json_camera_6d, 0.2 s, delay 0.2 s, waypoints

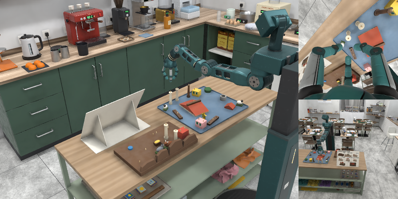R 151 -149 2091, 4 87 49, 87 21 -45, 35, tips 0 -26 152, 22 13 152, -23 13 152. Base. Camera 1111, -4 -87 -49
{"arm": {"position": [0.151, -0.149, 2.091], "rotation": [0.497, -0.444, 0.746, 0.867, 0.212, -0.451], "gripper": 0.035, "thumb": [0.000, -0.026, 0.152], "index": [0.022, 0.013, 0.152], "middle": [-0.023, 0.013, 0.152]}, "base": [0.000, 0.000, 0.000]}

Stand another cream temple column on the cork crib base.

{"arm": {"position": [0.152, -0.111, 2.112], "rotation": [0.492, -0.443, 0.749, 0.869, 0.208, -0.448], "gripper": 0.035, "thumb": [0.000, -0.026, 0.152], "index": [0.022, 0.013, 0.153], "middle": [-0.023, 0.013, 0.153]}, "base": [0.000, 0.000, 0.000]}
